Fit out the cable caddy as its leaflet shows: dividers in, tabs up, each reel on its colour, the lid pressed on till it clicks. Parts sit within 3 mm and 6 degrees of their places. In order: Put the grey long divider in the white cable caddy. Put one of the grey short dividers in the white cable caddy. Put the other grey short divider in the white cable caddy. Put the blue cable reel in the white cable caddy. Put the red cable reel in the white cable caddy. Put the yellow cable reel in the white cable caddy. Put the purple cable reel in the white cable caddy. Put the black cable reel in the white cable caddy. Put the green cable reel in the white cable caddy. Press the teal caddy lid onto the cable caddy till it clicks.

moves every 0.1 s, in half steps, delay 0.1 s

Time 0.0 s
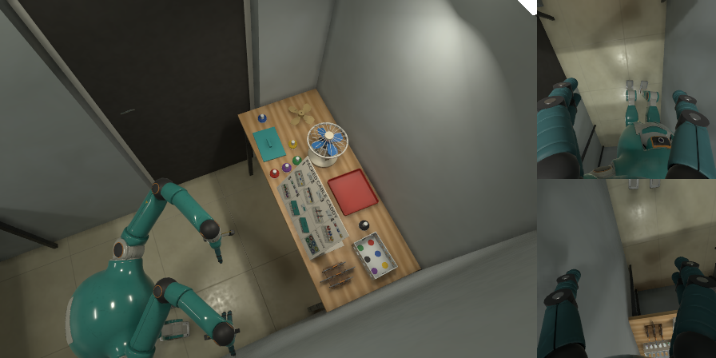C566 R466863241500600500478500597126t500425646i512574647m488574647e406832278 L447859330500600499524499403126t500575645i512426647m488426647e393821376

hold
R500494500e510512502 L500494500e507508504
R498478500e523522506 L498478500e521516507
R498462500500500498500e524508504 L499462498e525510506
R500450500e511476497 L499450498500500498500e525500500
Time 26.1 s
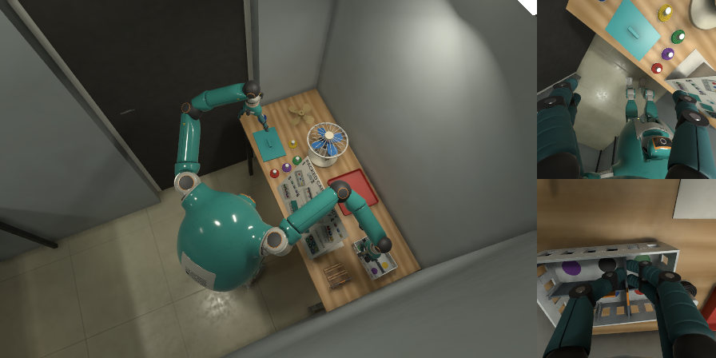C566 R621907332497600506455493589000t500492644i512506646m488506646e574816375 L481831468501600500585499448126t500575645i512426647m488426647e415807465

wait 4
Rt500510495i500492496m500491496
Rt500499500i500499500m500499500
Rt500498500i500501500m500501500
Rt500498500i500503500m500503500
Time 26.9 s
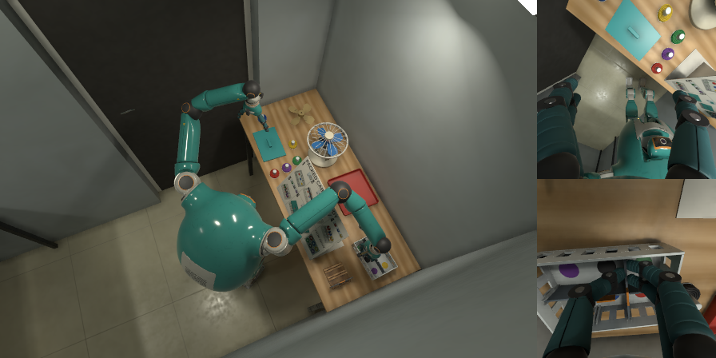C566 R621908332498600506455493589000t500490645i512507646m488507647e574817375 L481831468501600500585499448126t500575645i512426647m488426647e415807465

Rt500497500i500504500m500504500
Rt500494500i500508500m500508500
Rt500494500
Rt500496501
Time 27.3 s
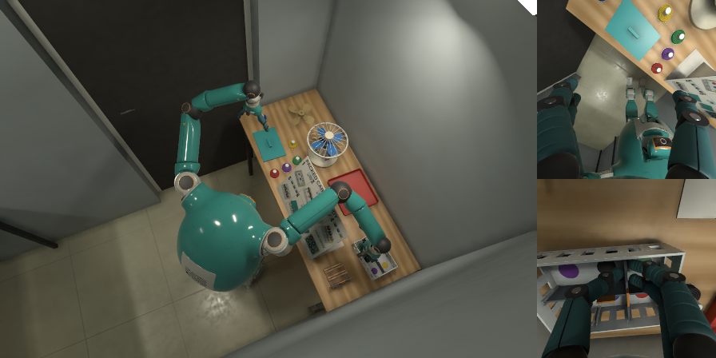C566 R621909332498600506455493589009t500486645i512512646m488512647e574817375 L481831468501600500585499448126t500575645i512426647m488426647e415807465

hold
hold
R500488500
R500464500
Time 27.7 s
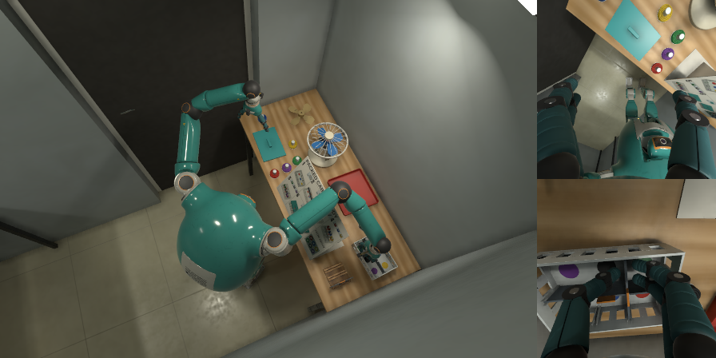C566 R621908332497600506455493589015t500483646i512515646m488516647e574817375 L481831468501600500585499448126t500575645i512426647m488426647e415807465

R490448492
R475442475
R457454456501502502500
R442474440501504502500e499462479
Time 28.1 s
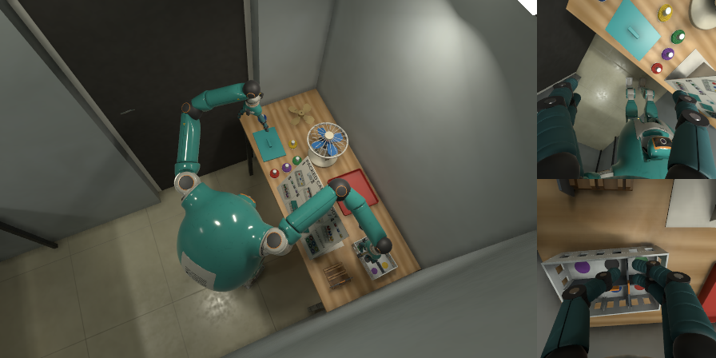C566 R617897329498600506456493589015t500483646i512516646m488516647e572811375 L481831469501600500585499448126t500575645i512426647m488426647e415807465

R432488432500504500500
R430492428500504500500
R430494428501504502500
R430496428501504502500
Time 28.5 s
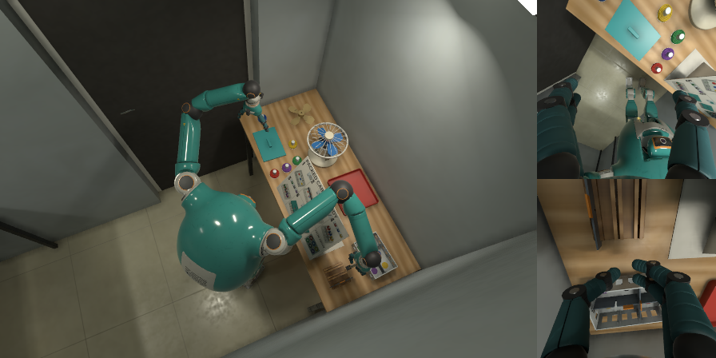C566 R602895314498600507458492591015t500483646i512516646m488516647e572804370 L481831468501600500585499448126t500575645i512426647m488426647e415808465

R430498428
R431498430498504501500
R439498439
R456498455
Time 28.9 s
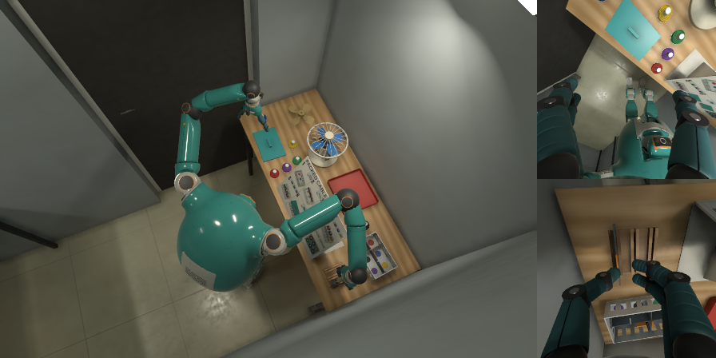C566 R587894299497600508461492592015t500483646i512516646m488516647e576801361 L481831468501600500585499448126t500575645i512426647m488426647e415808465

R473500472501502502500
R489500490
R497500499
hold
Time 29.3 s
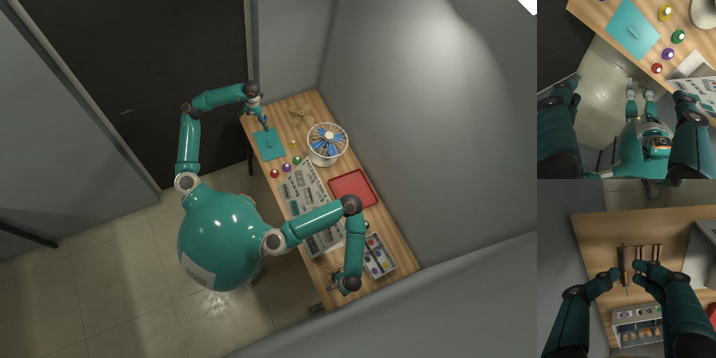C566 R582894294497600509462491592015t500483646i512516646m488516647e579801355 L481831468501600500585499448126t500575645i512426647m488426647e415808465

hold
hold
R502520499
R502540499
R502550499500498500500e515514479
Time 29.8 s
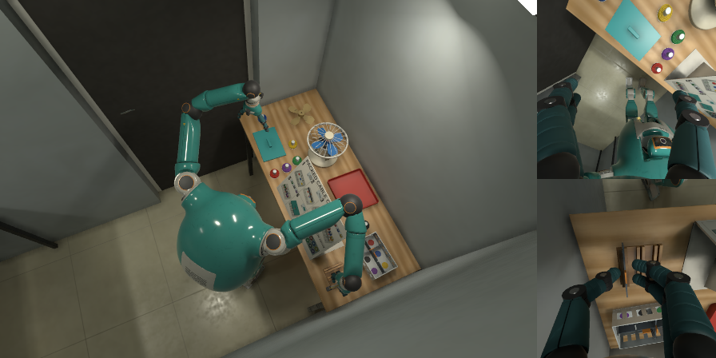C566 R582896294497600508462491592015t500483646i512516646m488516647e579801354 L481831468501600500585499448126t500575645i512426647m488426647e415808465

R502550499e514512477
R502540499e512512481
R500528500e509512488
R500516500e504502495
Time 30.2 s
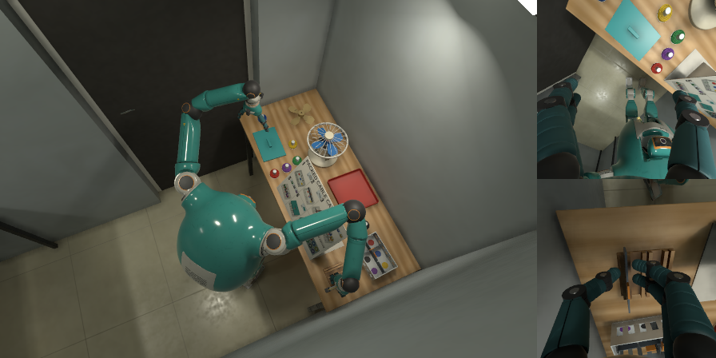C566 R582906294497600509461491592015t500483646i512516646m488516647e582804350 L481831468501600500585499447126t500575645i512426647m488426647e415808465

hold
hold
hold
hold
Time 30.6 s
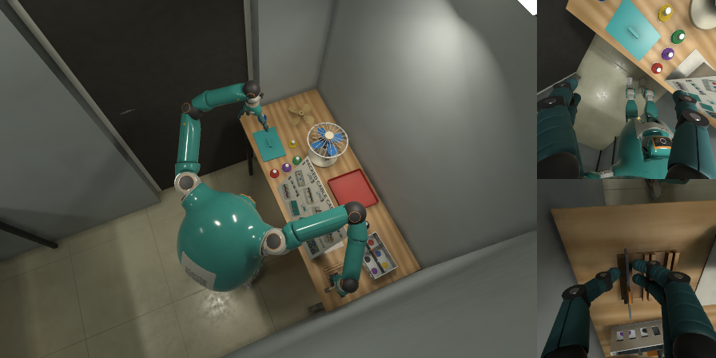C566 R582908294497600508461491592015t500483646i512516646m488516647e583805349 L481831468501600500585499448126t500575645i512426647m488426647e415808465

Rt500505500i500496500m500496500
Rm500495500
Rt500505500i500496500m500495500
Rt500505500i500495500m500495500
Rt500505500m500495500
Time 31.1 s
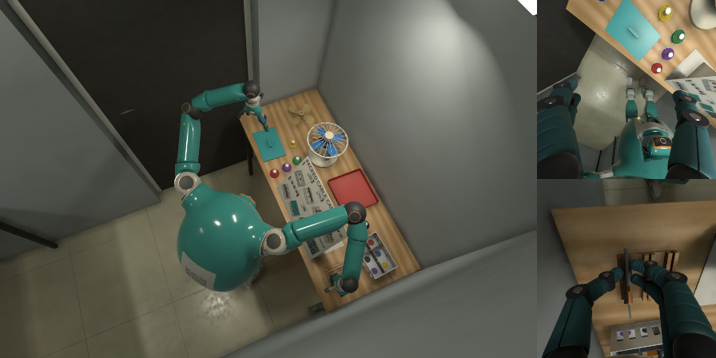C566 R582908294497600508461491592007t500487646i512512646m488512647e583805349 L481831468501600500585499448126t500575645i512426647m488426647e415808465

Rt500505500i500495500m500495500
R500496500t500505500i500495500m500495500
R500478500t500502499i500499500m500498499
R504458502t500509495i500494497m500492496
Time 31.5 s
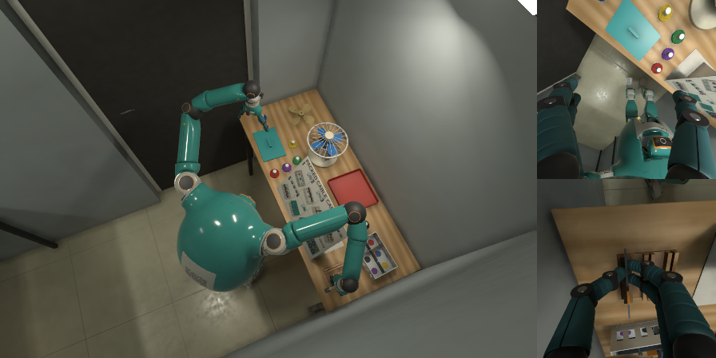C566 R582908294497600508461491592000t500491646i512508647m488508648e583805349 L481831468501600500585499448126t500575645i512426647m488426647e415808465

R523446514t500517490i500488494m500486493
R545444527500498500500t500522487i500483491m500482491
R564450536
R576460540500496500500
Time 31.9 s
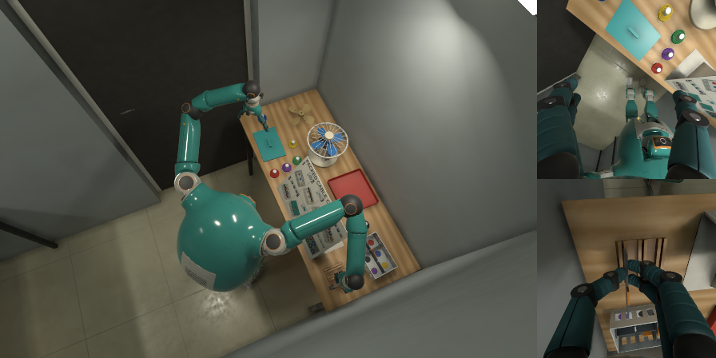C566 R587897296497600508460491591000t500493645i512508646m488507647e579801356 L481831468501600500585499448126t500575645i512426647m488426647e415808465

R582468541500496500500
R583478543500496500500
R584488545
R587498545502498499500
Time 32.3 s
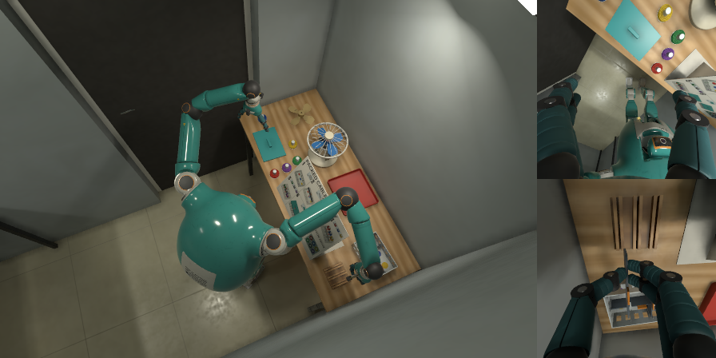C566 R604889305496600507458492590000t500493645i512507646m488507647e576802363 L481831468501600500585499448126t500575645i512426647m488426647e415808465

R584506545502496499500
R577510542
R562510532502498499500
R543508520
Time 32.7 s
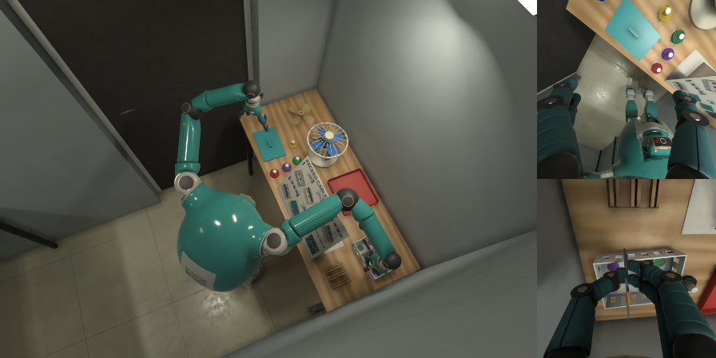C566 R623890315496600508456491590000t500493645i512507646m488507647e578808364 L481831468501600500585499448126t500575645i512426647m488426647e415808465

R521506511
hold
R500500500
hold
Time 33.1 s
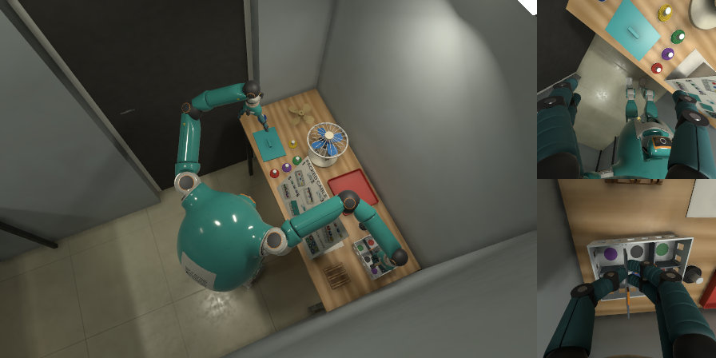C566 R629891318496600508456491589000t500493645i512507646m488507647e580811363 L481831468501600500585499448126t500575645i512426647m488426647e415808465

hold
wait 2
R498516501500496500500
R497530502502494499500
R498532501
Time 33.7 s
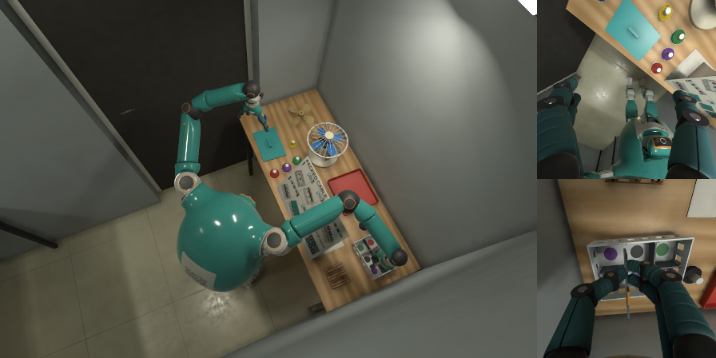C566 R629893318496600508455491589000t500493645i512507646m488507647e580811363 L481831468501600500585499448126t500575645i512426647m488426647e415808465

R500526500
R500524500
R500524500
R500524500
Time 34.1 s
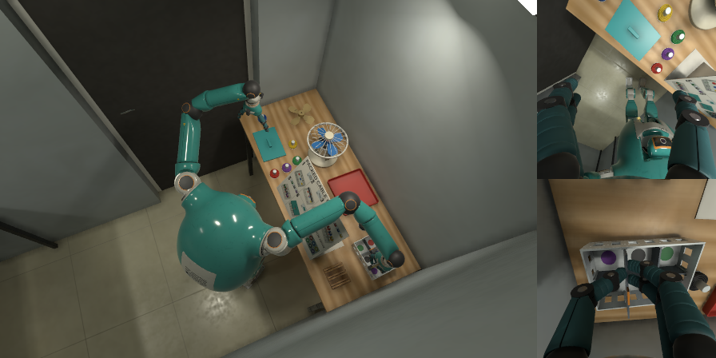C566 R628899318497600509453491588000t500493645i512507646m488507647e581814362 L481831468501600500585499448126t500575645i512426647m488426647e415808465

R500524500
R500524500
R500524500
R500524500
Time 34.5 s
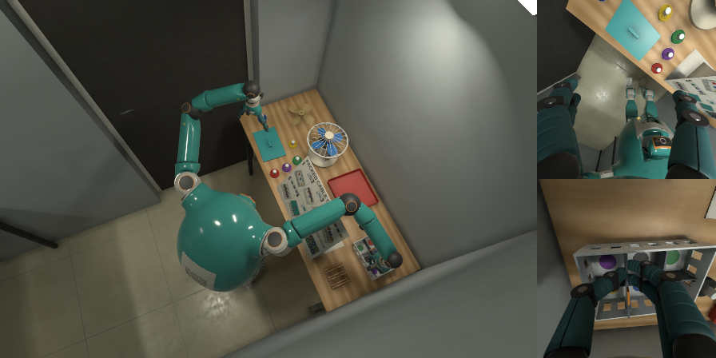C566 R628904318497600509453491588000t500493645i512507646m488507647e582817362 L481831468501600500585499448126t500575645i512426647m488426647e415808465

R500522500
R500514500
R500504500
hold
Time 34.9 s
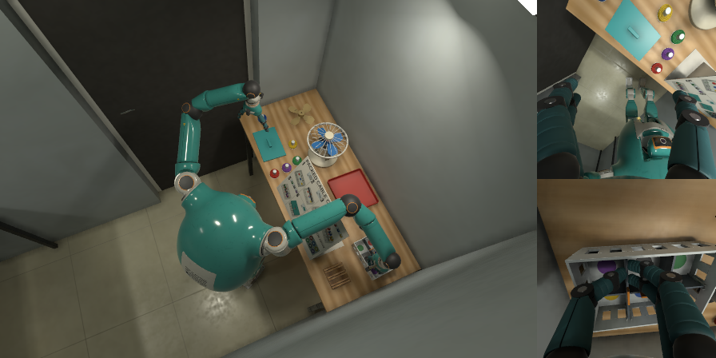C566 R628909318497600509453491588000t500493645i512507646m488507647e583819362 L481831468501600500585499448126t500575645i512426647m488426647e415808465

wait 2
Rt500510495i500491496m500491496
Rt500499500i500499500m500499500
Rt500499500i500501500m500501500
Rt500498500i500503500m500503500
Rt500497500i500504500m500504500
Rt500493500i500507500m500508500
Rt500493500
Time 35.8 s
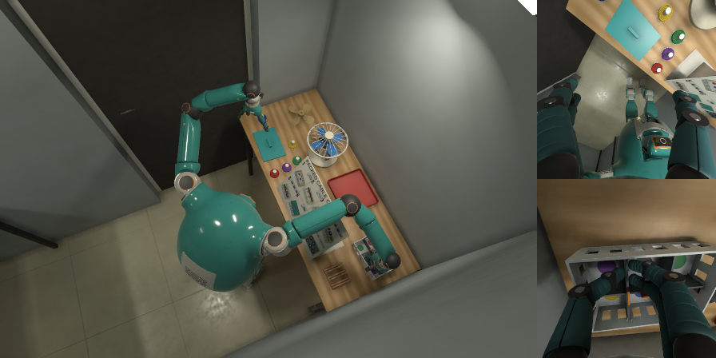C566 R628909318497600509453491588004t500489645i512511646m488511647e583819362 L481831468501600500585499448126t500575645i512426647m488426647e415808465

Ri500504500m500504500
hold
hold
R500486500 L495502491
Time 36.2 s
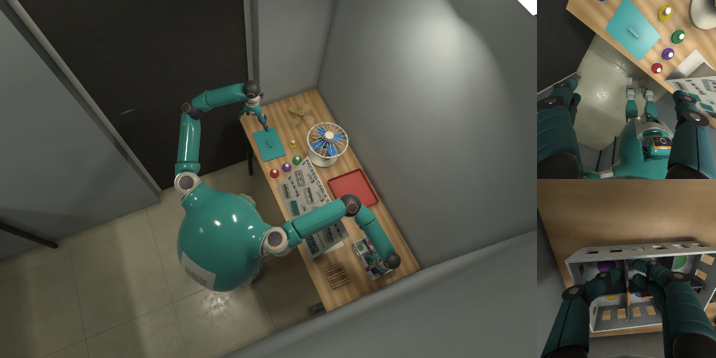C566 R628909318497600509453491588015t500483645i512516646m488516647e583819362 L481831468501600500585499448126t500575645i512426647m488426647e415808465

R500460500 L484508474e475488497
R497434511e495480503 L470508455e453472489
R492418529498498501500e471452525 L455502438e438460479
R485416549497498499500 L447502429e439464477
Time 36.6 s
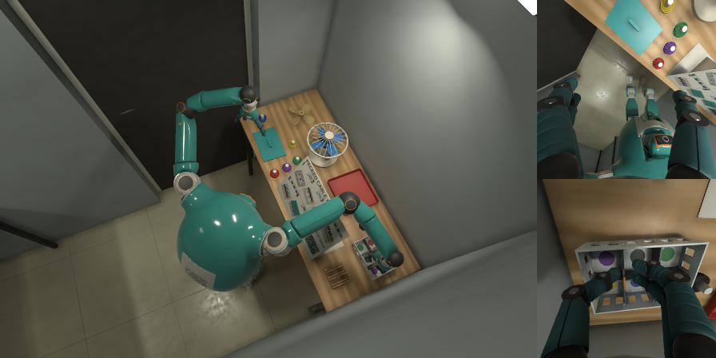C566 R628898320496600509453490588015t500483645i512516646m488516647e581815363 L476832461501600500585500447126t500575645i512426647m488426647e410805464

R481420568499498498500 L444498424e445482482
R480424578 L444492424e447486483
R480426578498498501500 L444494424e452488483
R482428577498498501500 L447496425e459490483
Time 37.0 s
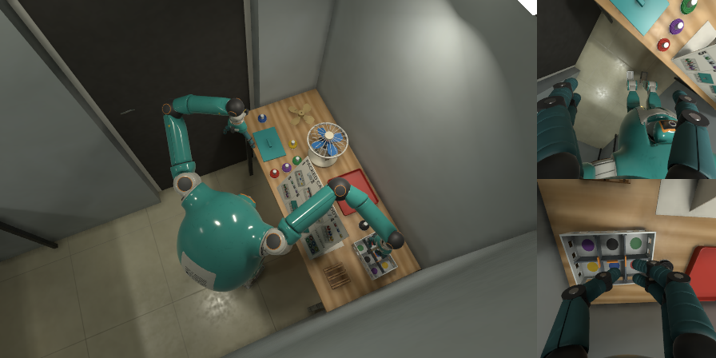C566 R624881335497600508452492587015t500483645i512516646m488516647e570804373 L464832445501600501585499448126t500575645i512426647m488426647e397799460

R480428578498498501500 L448496427e463490483
R478426579498498501500 L454494437e469490484
R479428576500498500500 L466496453e478492488
R483438567500496500500 L480498472
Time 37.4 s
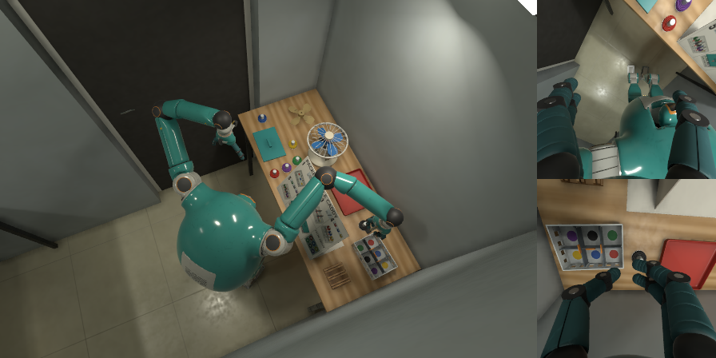C566 R620864352497600506451493587015t500483645i512516646m488516647e557798382 L454832430501600501585499448126t500575645i512426647m488426647e388797456

R488452552 L493498488
R492470533 L499500498498500501500
R497488514
hold
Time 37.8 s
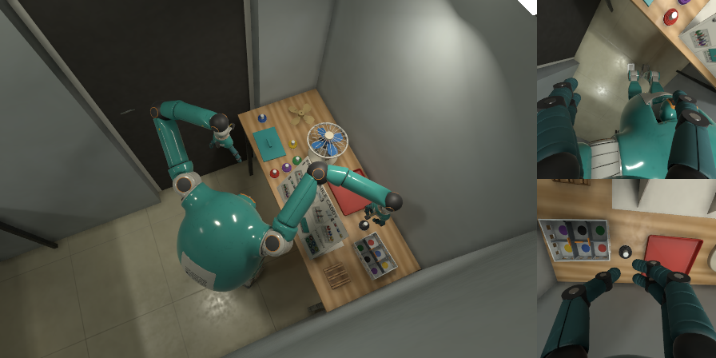C566 R617855361498600506450494586015t500483645i512516646m488516647e549795386 L452832427501600500585499447126t500575645i512426647m488426647e387796455

hold
B501500501
B502502504
B504507510
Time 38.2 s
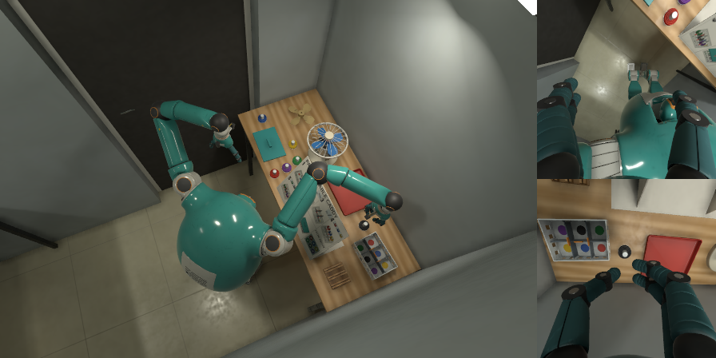C566 R617855362497600506449493586015t500483645i512516646m488516647e549794386 L452831428501600500585499448126t500575645i512426647m488426647e387796455

L498500501 B506512516
B509517523
B511521530
B513524535
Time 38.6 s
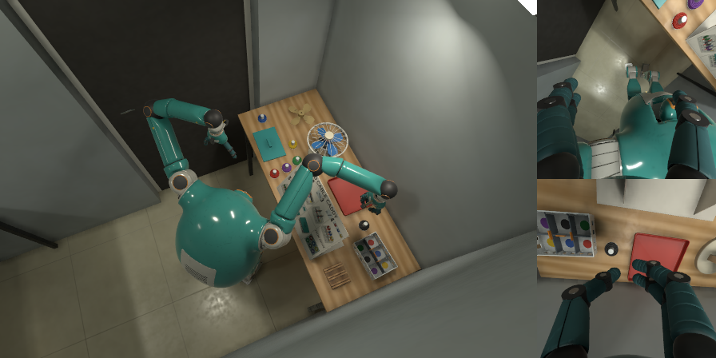C566 R613855377497600506444493583015t500483645i512516646m488516647e545794395 L444831433501600500588499453126t500575645i512426647m488426647e379796456

B514528540
B516531544
L498500501 B517534548
B518536550
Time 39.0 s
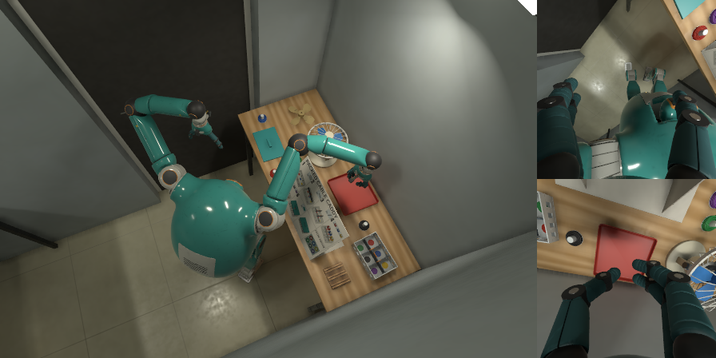C566 R600855409496600505434493575015t500483645i512516646m488516647e531795417 L425831443501600500593499464126t500575645i512426647m488426647e359796458

B518537552
B519538554
B519538554
B518537552
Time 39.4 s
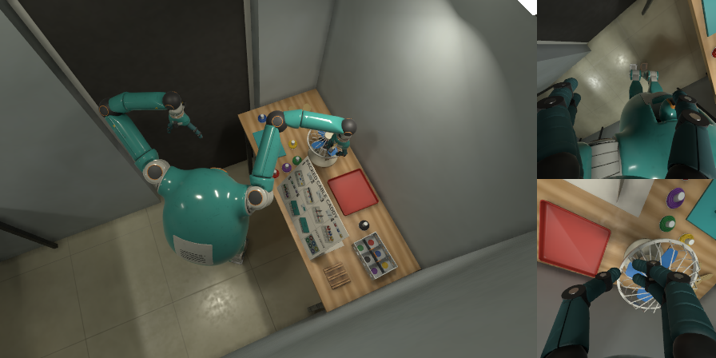C566 R577855447495600505423494564015t500483645i512516646m488516647e508795444 L399831453501600500598499480126t500575645i512426647m488426647e332796457

B517536550
R502500498500500500500 B517534548
B516531545
B515528541
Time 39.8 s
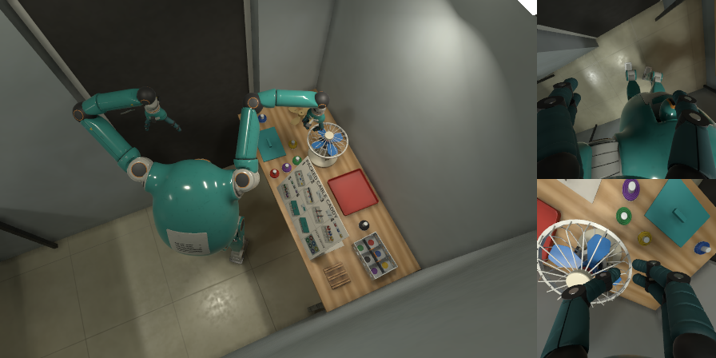C566 R551855479495600504414494551015t500483645i512516646m488516647e483795466 L374831458501600500600499495126t500575645i512426647m488426647e306796451

B513525535
B511521530
B508516524
R502500498 B506512517
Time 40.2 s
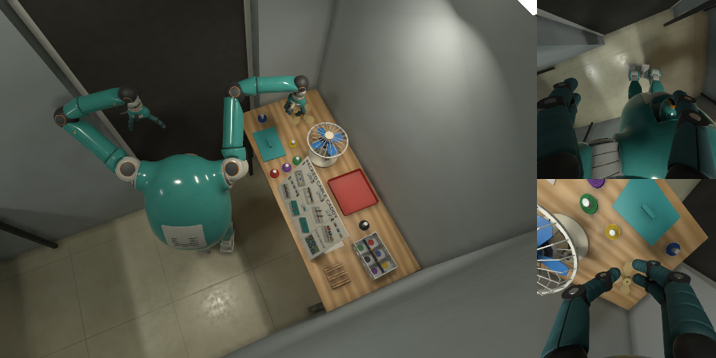C566 R530855499495600503409494542015t500483645i512516646m488516647e462795479 L356832459501600500600499505126t500575645i512426647m488426647e289796445

B504507510
hold
hold
hold
